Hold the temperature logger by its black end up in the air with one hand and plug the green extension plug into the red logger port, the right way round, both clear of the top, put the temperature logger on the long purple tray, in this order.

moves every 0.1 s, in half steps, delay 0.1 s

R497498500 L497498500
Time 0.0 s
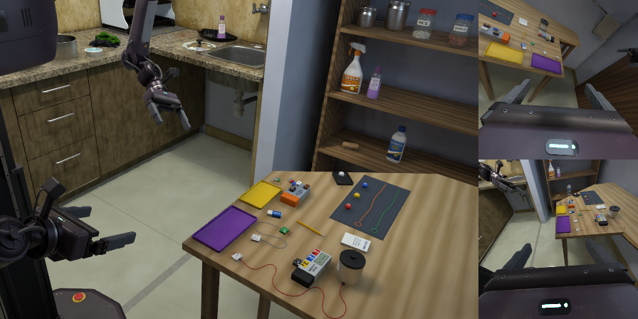C529 R446624399546543578585503448110e350548336 L456632528548547426439457433110e433526574

R497496500 L503496494500498500500
R497490500 L513490487501496501495
R499482499 L528482474506492503500
R499472499 L544474462508488506493
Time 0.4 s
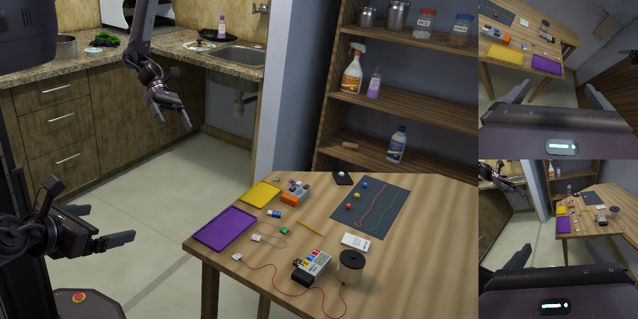C529 R446622399546543578585503448110e349547336 L459630525550549429442458430105e435523573

R497462497 L558466450510486507500
R496454499 L566460442511482508500
R497462500 L548468455510486507500
L518484482e492478500
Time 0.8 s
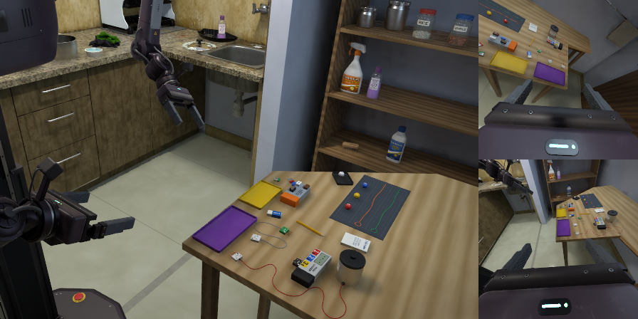C529 R446614399546543578585503448110e346544335 L472623514555557439453461421103e439510569

R496496501 Le480496511
Le477502514
Le479504513
Le480504511
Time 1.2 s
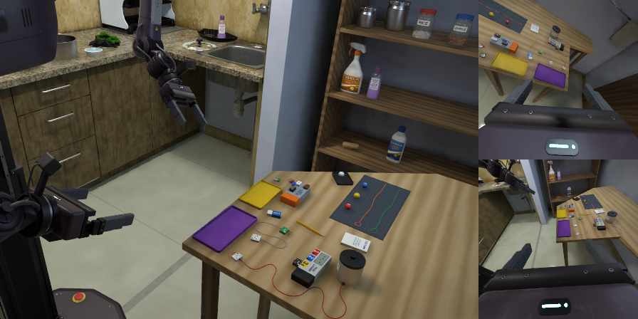C529 R446613399546543578585503448110e346543335 L473623514555557439453461421103e434510571

Le482502510
Le482502510
R497498500 Le482504510
Le483504509
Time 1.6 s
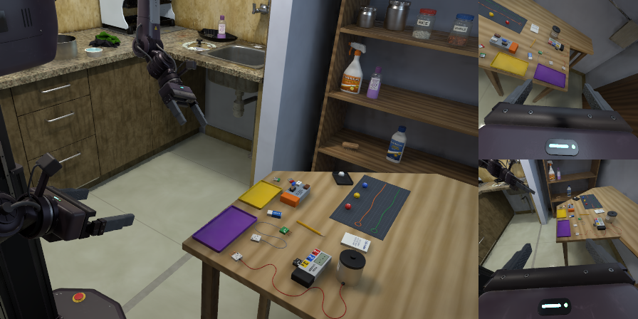C529 R446613399546543578585503448110e346543335 L473623514555557439453461421103e430510574

Le479504510
hold
Le484504507
R499484499 L513490484503494503497e477498509
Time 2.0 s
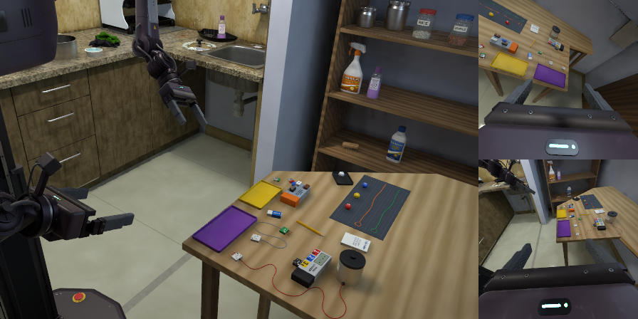C529 R446613399546543578585503448110e346543335 L473623514555557439453461421103e427511575

R497458500 L545472460507486504500e480492506
R497438497 L564462445510482507500
R497434497 L569458439511480508500
R497434500 L569458439511480508500
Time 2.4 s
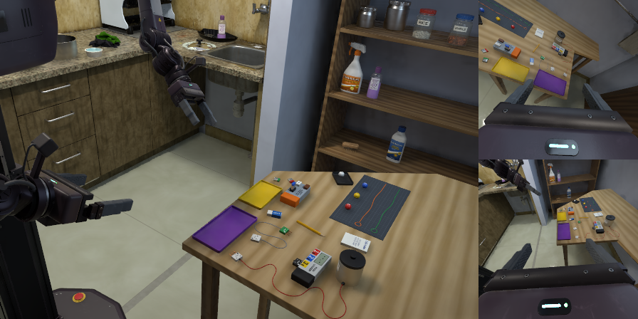C529 R446602399546543578585503447110e343539334 L485616503559564450466464413100e424510576

R499434501 L569458442513480507500
R499434501 L569458442513480507500
R497434503 L569456442511480506500
R497434500 L569456442511478506500
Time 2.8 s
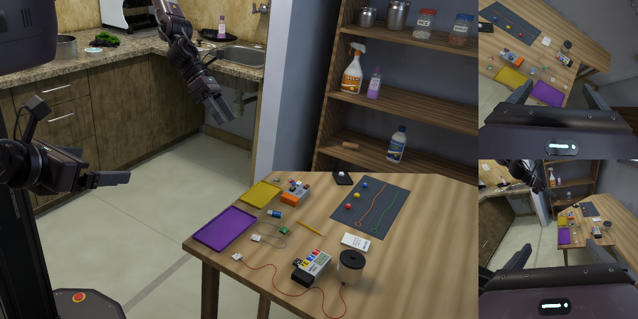C529 R446587399546543578585503448110e339535333 L501607490562570465481470406100e430519575

R497434500 L569458442511478506500
R497434500 L568458443511478506500
R497434500 L568458443511478506500e597576411
R497434500 L566458442513478504500e599558389
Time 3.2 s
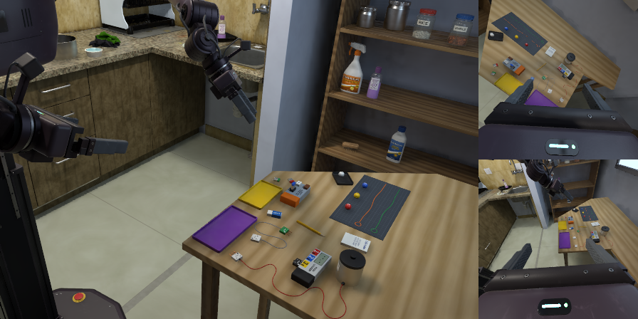C529 R446573399546543578585503448110e336531333 L518597477564575482499477403100e448537562

R496434501 L568458440513478504500e595534377
R496436501 L565460440513480504500e582518370
R497442500 L565458440513480504500e572486366
R497448500 L564460442513478504500e562452367
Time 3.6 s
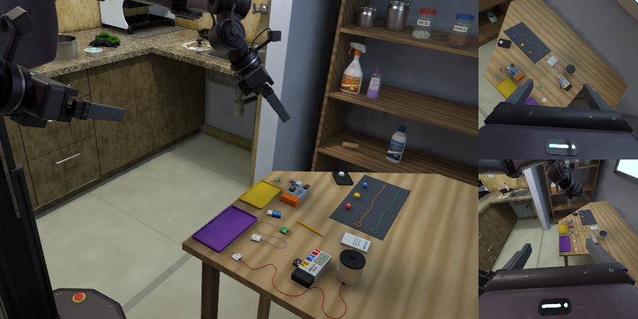C529 R446559399546543578585503448110e335528333 L533588463563577498515486402100e466540535

R496458501 L565458443513478501500e546428366
R496466501 L564460448513478501500e531432367
R496476501 L559460452510480501500e512444368
R497482503e507494499 L555464456510482501500
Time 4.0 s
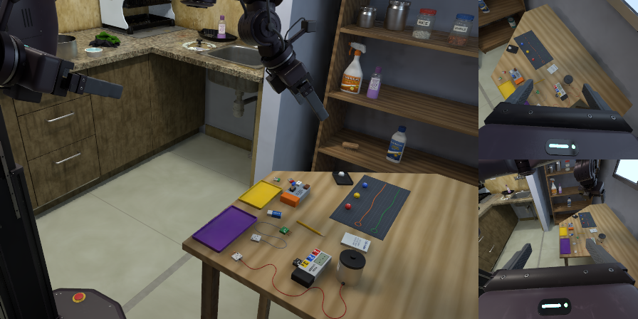C529 R446552398546543578585503448110e335527333 L548579450561578515531494405100e473526507

R497486503 L548470463508484500500
R499488501 L540476469507488499500
R499492504 L528484480506492500500
L517490491503494500500
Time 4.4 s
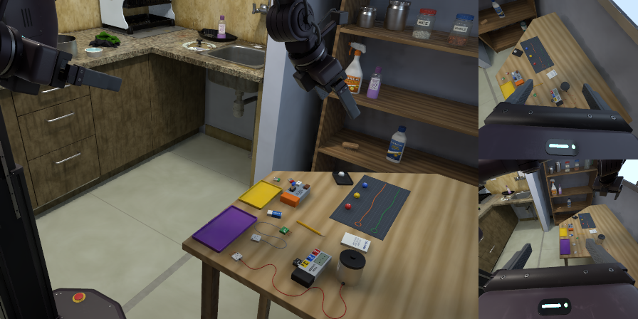C529 R446550398546543578585503448110e335526333 L557573442558577525540500408100e469519482

R497496506 L507496501
hold
hold
hold
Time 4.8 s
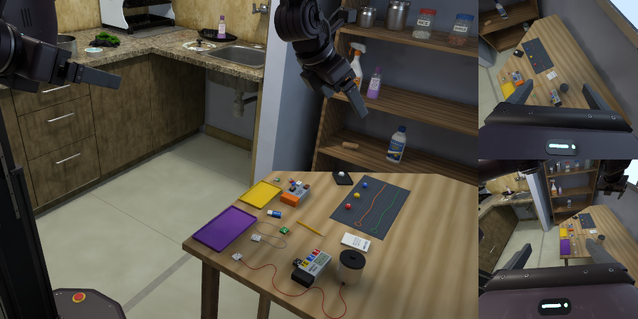C529 R445549399546543578585503448110e335526333 L558572442558577526541500409100e467519479

hold
hold
hold
R497498503 L490498507
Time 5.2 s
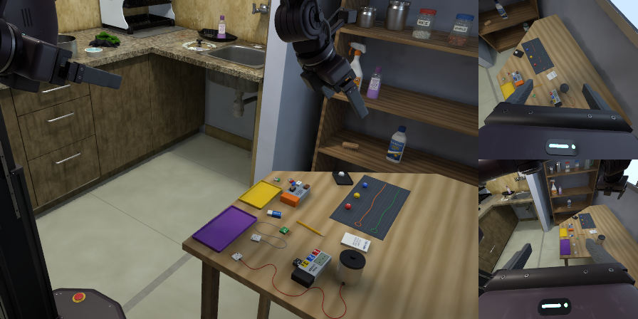C529 R446549399546543578585503448110e335526333 L559572442558577526541500409100e467519479

R496498504 L490498510
R497498506
hold
hold
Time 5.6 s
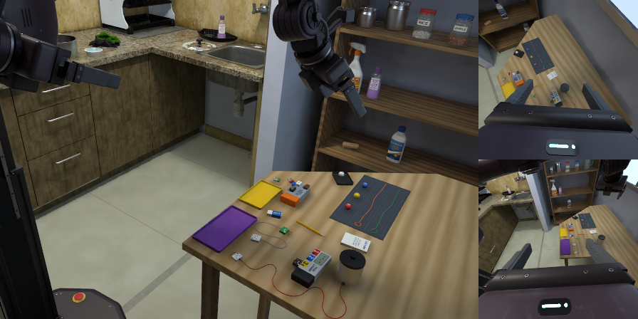C529 R445549399546543578585503448110e335526333 L558572442558577526541500409100e468519480

hold
R497502503 L496502504
R497506503e507508499 L496508504e496512490
R499512504e507516499 L496514504e494520489
R499518504e507524499 L496520504e494524489
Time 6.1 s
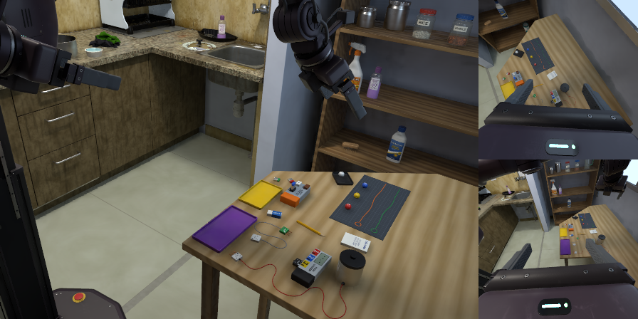C529 R445551399546543578585503448110e335527333 L558574442558577526541500409100e468521480

R499526504e507528499 L496524504e496528490
R499532501e507534499 L496530504e496534490
R499536501e507540499 L496538504e496540490
R499542504e507542499 L496544504e497544492
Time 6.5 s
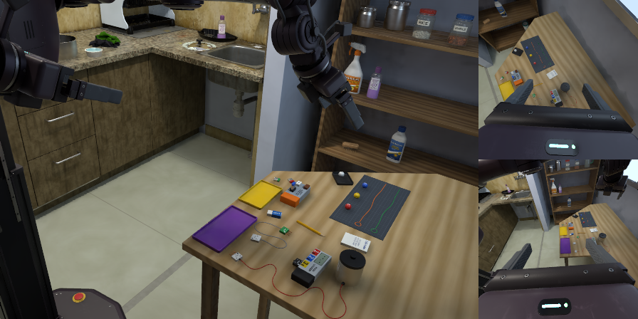C529 R445557399546542578585503448110e335535333 L558580442558577526541500409100e468528480

R499548504e507542499 L496548504e497546492
R499546504e507542499 L497544506e497544492
R497542503e507542499 L496542507e497542492
R497540503e507542499 L494540506e496542490
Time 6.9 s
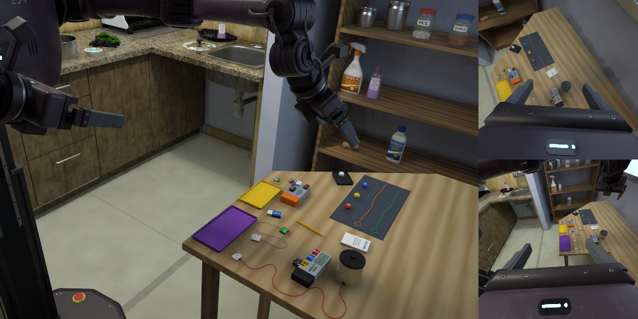C529 R445568399546542578585503448110e335544333 L558591442558577526541500409100e468538480

R497540503e507544499 L496538504e496544490
R500538503e508542500 L496538504e496542490
R500540503e508542500 L496540504e496542490
R499538504e507542499 L496536504e496542490
